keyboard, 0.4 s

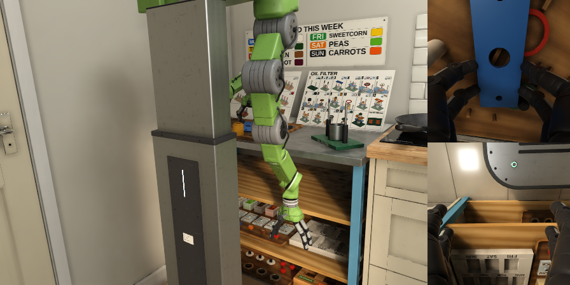R 265 733 1222, 0 100 0, -78 0 63, 126, tips 18 -74 147, 18 74 147, -18 74 147, -18 -74 147. L 161 356 1710, -10 99 8, -96 -12 26, 52, tips 19 34 146, 18 -34 146, -18 -33 146, -18 35 146. Base. Camera 1247, -1 25 97, 100 6 0

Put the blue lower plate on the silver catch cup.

L> r6 x15
